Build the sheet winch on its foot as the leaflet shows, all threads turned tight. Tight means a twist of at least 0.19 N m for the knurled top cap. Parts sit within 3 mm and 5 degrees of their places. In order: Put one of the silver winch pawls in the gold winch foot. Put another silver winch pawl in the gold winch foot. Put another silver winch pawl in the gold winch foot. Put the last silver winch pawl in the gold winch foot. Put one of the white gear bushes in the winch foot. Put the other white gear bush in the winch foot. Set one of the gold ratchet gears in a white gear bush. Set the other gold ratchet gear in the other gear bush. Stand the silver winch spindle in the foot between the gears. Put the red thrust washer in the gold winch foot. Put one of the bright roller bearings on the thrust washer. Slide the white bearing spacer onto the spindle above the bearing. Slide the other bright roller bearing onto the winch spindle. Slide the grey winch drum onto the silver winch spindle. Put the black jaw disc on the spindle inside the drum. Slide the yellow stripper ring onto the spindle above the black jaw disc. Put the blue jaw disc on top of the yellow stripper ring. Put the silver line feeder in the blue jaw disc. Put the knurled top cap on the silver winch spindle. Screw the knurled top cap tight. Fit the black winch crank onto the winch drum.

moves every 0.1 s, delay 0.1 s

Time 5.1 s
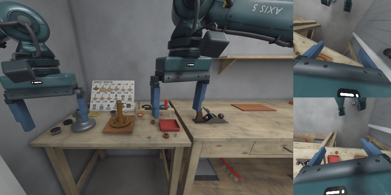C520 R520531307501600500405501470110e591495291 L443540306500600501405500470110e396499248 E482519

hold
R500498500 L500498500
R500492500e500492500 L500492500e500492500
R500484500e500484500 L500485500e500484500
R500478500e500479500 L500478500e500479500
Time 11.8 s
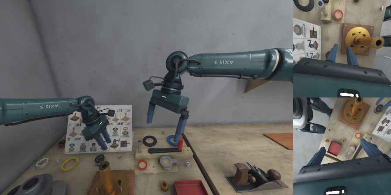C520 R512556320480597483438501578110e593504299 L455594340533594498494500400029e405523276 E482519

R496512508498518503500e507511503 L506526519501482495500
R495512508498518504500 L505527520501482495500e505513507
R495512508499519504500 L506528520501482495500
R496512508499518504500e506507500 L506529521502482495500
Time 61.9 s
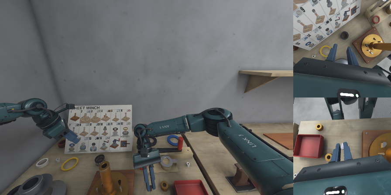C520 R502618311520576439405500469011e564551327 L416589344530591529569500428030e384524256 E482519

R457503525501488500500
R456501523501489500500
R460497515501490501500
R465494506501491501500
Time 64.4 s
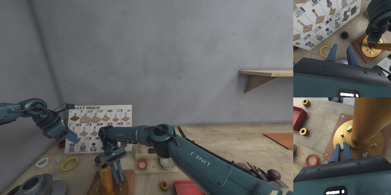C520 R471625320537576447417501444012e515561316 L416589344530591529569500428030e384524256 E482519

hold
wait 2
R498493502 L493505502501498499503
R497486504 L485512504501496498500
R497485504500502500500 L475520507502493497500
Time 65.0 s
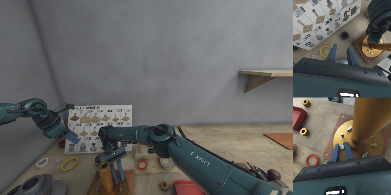C520 R471624320537576447417501444016e515561316 L415589345530590530570500429033e383525256 E482519

R498488503500505500500 L469525509504490497500
R500491503500507500500 L464529510505488497500
R502493502500508500500 L463530511506488496500
R503495502500508500500e510493507 L462530511506487496500
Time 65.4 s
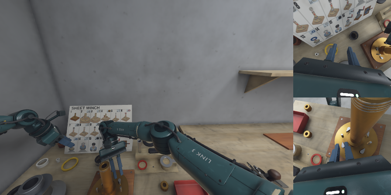C520 R470618322533576444413501450016e517558318 L400601348529587540580500441033e379535254 E482519

R504496502500508500500 L461529511506486496500
R506497502500509500500 L461529511506487497500
R507497501500511500500 L462530511506487497500
R508497502499513500500 L466530510506488498500
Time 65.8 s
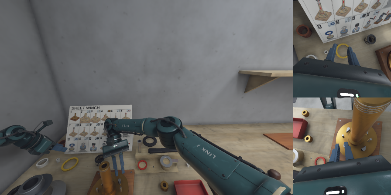C520 R472617323525577441407501462016e524555321 L383614353525581553590500457033e377546254 E482519

R509497502499514500500 L471528508505490499500
R509497502500515500500 L481524506504493499500
R509496502500517500500 L491518503
R510495502500517500500 L498509501501498500500
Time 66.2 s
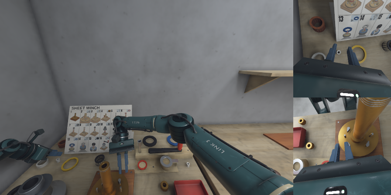C520 R476615324511576437401501483016e537554325 L373626356520577561595500469033e379555255 E482519

R510495502499517501500
R509494502499518501500 L500500500
R508493502500518500500
R508493502500518500500
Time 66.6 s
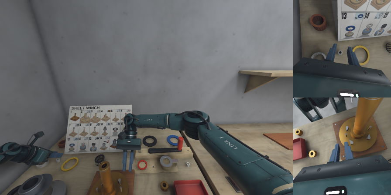C520 R480613325496576435400500507016e547553327 L372627356519577561596500470033e378556255 E482519

R508493502500518500500
R508493502499519500500
R507492502499519500500e529491498
R507492503500518500500 Le501496501
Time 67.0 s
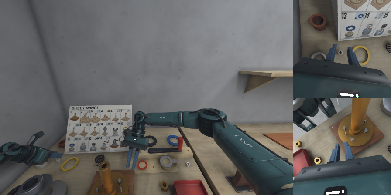C520 R483610326476576440407501537016e564550326 L373627356519577561595500470033e378556255 E482519

R507491503500518501500
R507492502500518501500
R508492502500518500500
R508492503500518500500
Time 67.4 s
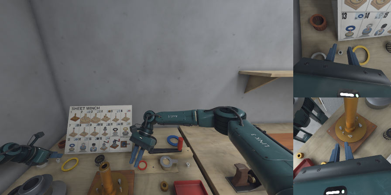C520 R486607327460576449421500561016e577547324 L372628356519577561595500470033e379555256 E482519

R508492503500518500500
R508492503499518500500
R508492503500518500500
R509493503500518500500
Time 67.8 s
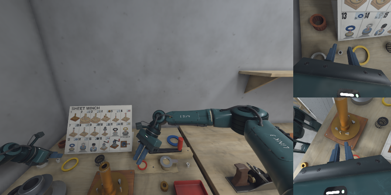C520 R489604328449576460438500579016e585545321 L373628356519577561595500470033e379555256 E482519

R510493503500518500500
R510493503500518500500
R510493503500518500500
R511493503500518500500
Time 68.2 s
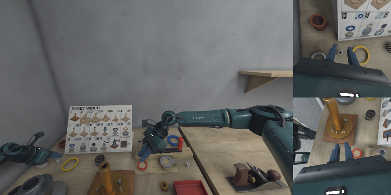C520 R494600330440576477465500594016e597542313 L373628356519577561595500470033e379555256 E482519

R511492502500518500500
R512491502500518500500e516491485
R512491502500518501500e516490484
R512491502499517501500
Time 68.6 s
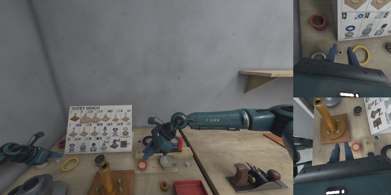C520 R499597331436577493489500599016e603539309 L373628356519577561595500470033e379555255 E482519

R512492502499516500500
R510494502500512500500
R506496502500508500500
R503498501
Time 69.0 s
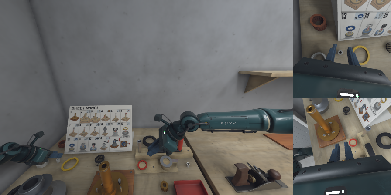C520 R503593332435576508512500599016e609537303 L372627356519577561595500470033e379555255 E482519

hold
R500500500500500500500
hold
hold
L499504498
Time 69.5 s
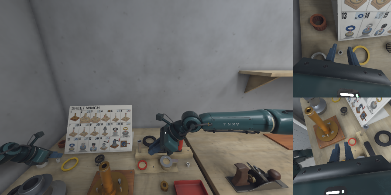C520 R504592332436576510515500599016e610536302 L372627356519577561595500470033e379555255 E482519

L498508496
L498512496
L499514498
L500513500
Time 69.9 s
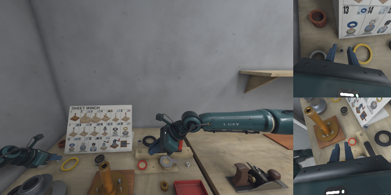C520 R504593332436576510515500599016e610536302 L372632355519577561595500470033e379558255 E482519

L500509501
L500505500
hold
hold
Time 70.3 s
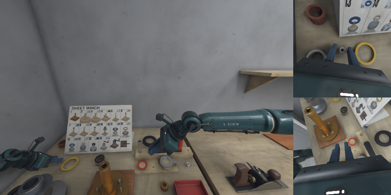C520 R504593332436576510515500599016e610536302 L372635355519577561595500470033e379560256 E482519

L500500500500500500466
hold
hold
hold
hold
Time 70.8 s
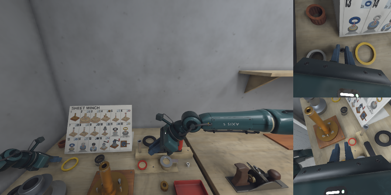C520 R504593332436576510515500599016e610536302 L372635355519577561595500470015e379560256 E482519

hold
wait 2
L503490499500502500500
L508481499500504500500
L524479498500509500500
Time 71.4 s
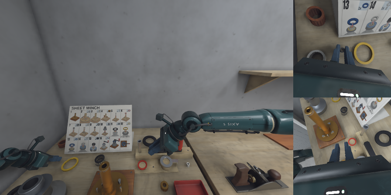C520 R504593332436576510515500599016e610537302 L373632354520577561595500468014e379559255 E482519

L540483496500515500500
L548487495500518500500
L549489495500519500500
L549491494500519500500e503492506
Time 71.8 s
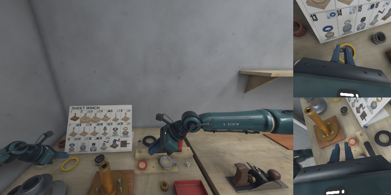C520 R504593332436576510515500599016e610536302 L390625353533577555586501448014e377554254 E482519

L546492493500519500500e503495505
L544492490500519499500e503497506
L543492487500519499500e502498503
L540491484500518500500
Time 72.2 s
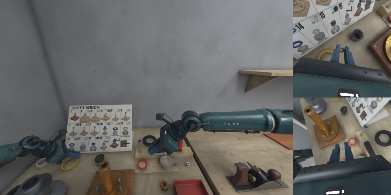C520 R504592332436576510515500599016e610537302 L410621349547577544568500426014e379551256 E482519

L539493479500519500500
L537491477500519500500
L536492474500519500500
L533492471500519499500
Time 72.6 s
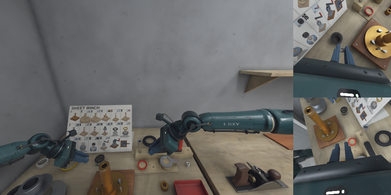C520 R504592332436576510515500599016e610536302 L429617339558577527541501409014e379549256 E482519

L531492468500519499500
L532492464499519500500e499493498
L532493462499518500500e499492498
L532495462500518500500e499495498
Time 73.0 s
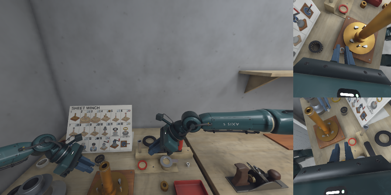C520 R504593332436576510515500599016e610537302 L441614326563577512518500402014e378548255 E482519

L529498463500517500500e499498498
L520505475499512500500e501502502
L510511487499506499500e503505505
L504509496e501504502
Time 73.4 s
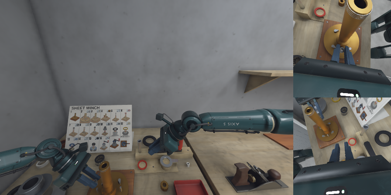C520 R504592332436576510515500599016e610536302 L452615313564577498496500400014e378547255 E482519

L501504499500501500500
hold
hold
L499503501501499500500
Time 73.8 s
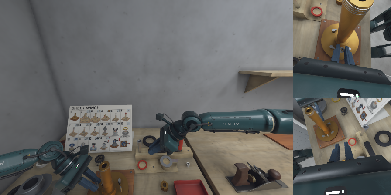C520 R504592332436576510515500599016e610536302 L452616312564577497495500400014e378548255 E482519

L500505501
L500506500
L500506500
L500509500
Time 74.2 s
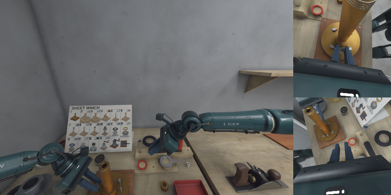C520 R504592332436576510515500599016e610536302 L452619313564576498496501400014e378549255 E482519

L500513500
L500512500
L500509500
L500505500
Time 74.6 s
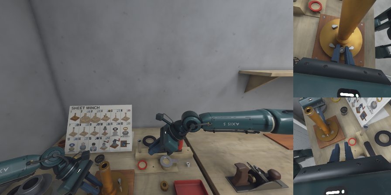C520 R504592332436576510515500599016e610536302 L452623313564576498496501400014e379551256 E482519

hold
hold
L500501500500500501510
L500501500500500501506
hold
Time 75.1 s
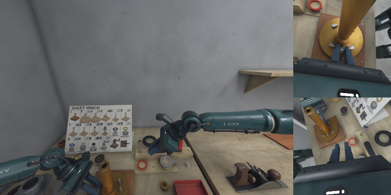C520 R504592332436576510515500599016e610536302 L452624313564577498496501400017e379552256 E482519

hold
hold
hold
R508505503500502499509 L497492500
R518511506500504498517 L493483502
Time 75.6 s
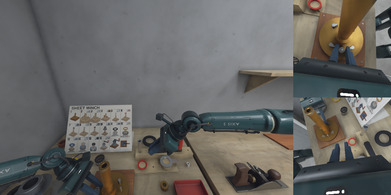C520 R505592332436576510515500599016e610536302 L452624312564577498496501400020e379551256 E482519

R529517509499507498500 L489475509500495500500
R537522512499510497500 L484469517500489500500
R542525515499512496500 L481468525500485500500e496484492
R544526516499512496500 L479470531500483500500e499483496
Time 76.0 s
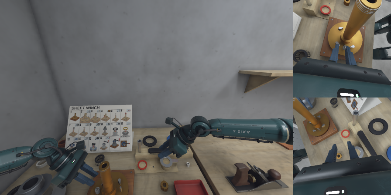C520 R518601337441579517527500596033e616541295 L446612318564577505507501400020e377547253 E482519

R545527516498513495500 L479471534500482499500e501486500
R545527516498513495500 L480473533500482500500e502487501
R545526515498513495500 L481473532500482500500e503486502
R545527515498513496500 L481474532500482500500
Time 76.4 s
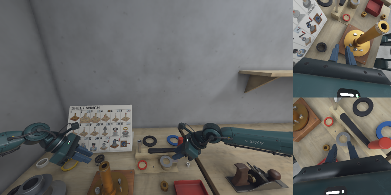C520 R540613344452584526547500588033e624548284 L436598334560577524536501407020e377539252 E482519

R541527514498512497500 L480473533500482500500
R536527512498510497500 L479473533500482500500
R524523508499507497500 L479473533500483500500
R512518504499504498500 L479474531500484500500
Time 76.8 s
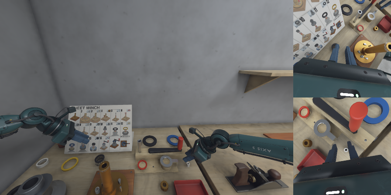C520 R555624349459586530559500581033e625550280 L428588346553577537557500418020e379535254 E482519

R504510502 L484479524500488500500
R501503501 L489486516500493500500
L495493508500496500500
hold
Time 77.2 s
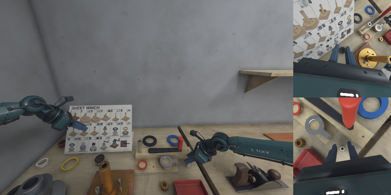C520 R557627350460587530561500580033e625550281 L422580356546577544569500428020e382531258 E482519

hold
hold
R501507497
R501514495
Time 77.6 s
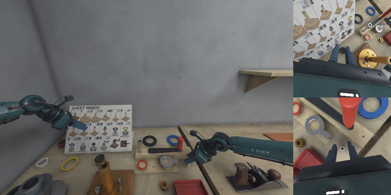C520 R556627349460587530560500580033e625550281 L422580356546577545570500428020e382531258 E482519

R501517496
R501515499
R500509500
hold
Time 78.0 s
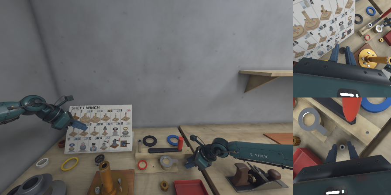C520 R557634348460587530560500580033e624551282 L422580356546577545570500428020e382531257 E482519

hold
R501500500500500500467
hold
R500500500
hold
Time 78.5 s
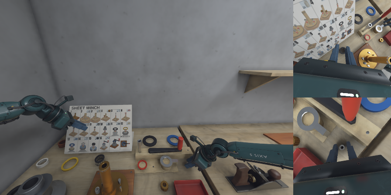C520 R557634348460587530560500580023e624551283 L422580356546577545570500428020e382531258 E482519

hold
hold
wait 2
R498490499
R493480497500499500500
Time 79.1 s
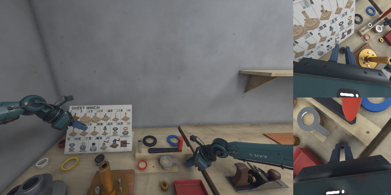C520 R557634348460587530560500580015e624551282 L422580356546577545570500428020e382531257 E482519

R479476490500496500500
R464478483500494500500
R455482479500493500500
R452485478500492500500
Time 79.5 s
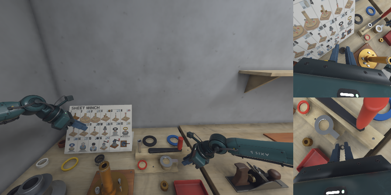C520 R548625344459587528556500583015e624550282 L422580356546577545570500428020e382531258 E482519

R451485477500491500500
R451486476500491500500
R451486476500491500500
R451485476500490500500
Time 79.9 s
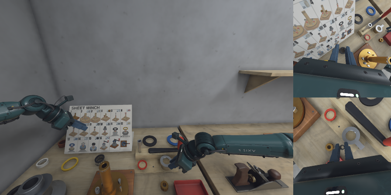C520 R524618333455587522544500590015e615546297 L422580356546577545570500428020e382531258 E482519

R452485477500490500500
R453486477500491500500e465489533
R452486477500491501500e460487532
R451486478500491501500e455487530
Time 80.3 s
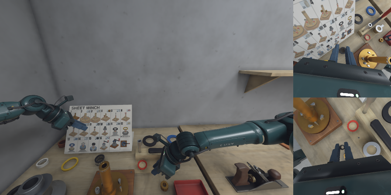C520 R506612324453587517533499594015e604543308 L422580356546577545570500428020e382530258 E482519

R450489479500491500500e451490529
R451494481500492500500e450494525
R454505487500493500500e450500520
R460517495500493500500
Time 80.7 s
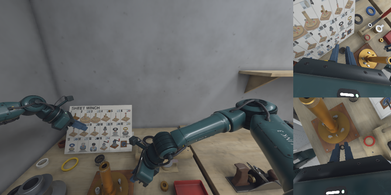C520 R482608314451587510519499598015e577539323 L422580356546577545570500428020e382531258 E482519

R475521499500495501500
R491519501500498501500 L500499501
R499512501
hold
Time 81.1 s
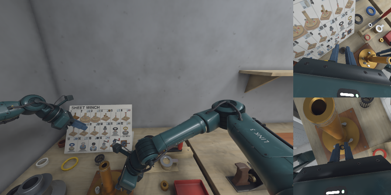C520 R473615313450587507513500599015e570543325 L422579356546577545570500428020e383530258 E482519

hold
hold
R500502501
R499505502
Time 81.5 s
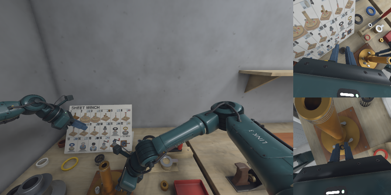C520 R472616313450586507513500599015e570544325 L422579356546577545570500428020e383530258 E482519

R499506502
R500506501
R500509500
R500513500
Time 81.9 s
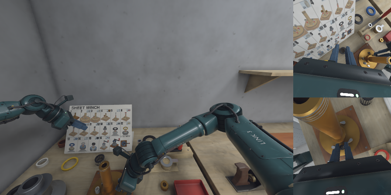C520 R472620314450586507513500599015e569546326 L422579356546577545570500428020e383530258 E482519

R500512500
R500509500
R500505500
hold
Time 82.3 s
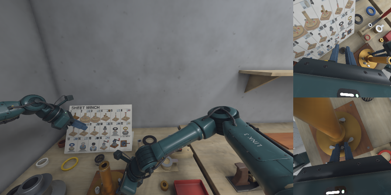C520 R472623314450586507513499599015e569549326 L422579356546577545570500428020e382531258 E482519

hold
R500501500499500500510
R500501500499500500506
hold
hold
